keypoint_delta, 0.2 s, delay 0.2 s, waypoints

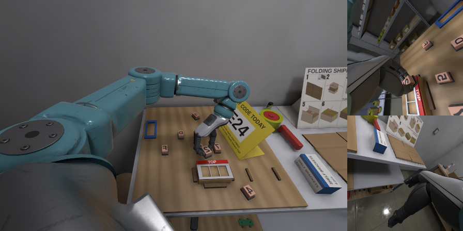R 534 470 -43, 0 100 0, 76 0 65, 96, tips 15 -12 123, 21 106 124, 4 106 125. L 115 439 326, 11 97 -24, 90 0 43, 18, tips 15 -29 124, 21 -62 126, 4 -63 125. Base. Head 49 41. Camera 553, 0 65 76, 100 0 0

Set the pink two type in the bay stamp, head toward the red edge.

R500500500500500500500499500 L533504465471500482492500508t503476492i499516494m500506498 B500500500 E496501
